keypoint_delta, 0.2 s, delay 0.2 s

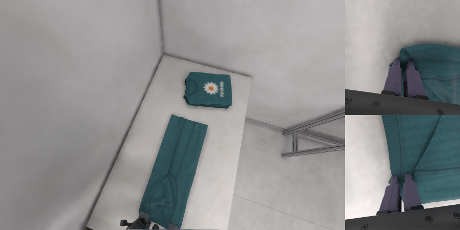R -8 989 -304, 0 100 1, 31 -1 95, 11. L -159 990 -252, 0 100 0, 31 0 95, 11. Base. Head 0 69. Camera 1004, 0 93 36, 100 0 0

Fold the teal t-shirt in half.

R501503502503499507499500493 L501502502497500494501500506 B500500500
